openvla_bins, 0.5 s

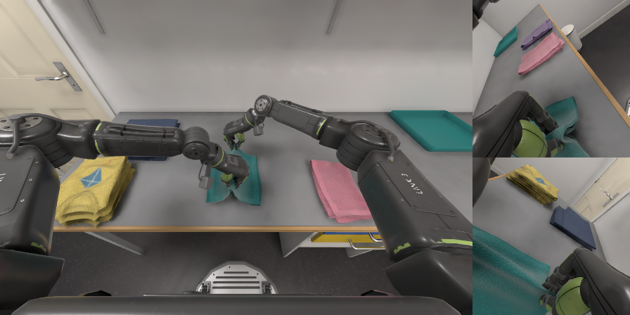R -16 -45 666, -6 66 75, -99 -14 5, 3, tips 15 29 124, 21 48 125, 3 48 126, -13 47 122, -27 49 110. L -2 94 543, -4 65 76, -99 9 -13, 5, tips 16 -26 124, 21 -46 124, 5 -47 125, -13 -47 122, -28 -49 110. Base. Head 0 49. Camera 1354, 0 -66 -75

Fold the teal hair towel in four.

121 112 90 128 108 145 0 128 128 128 128 128 128 128 128 128 128 128 128 128 128 128 127 112 90 127 107 146 0 128 128 128 128 128 128 128 128 128 128 128 128 128 128 128 128 128 128 128 128
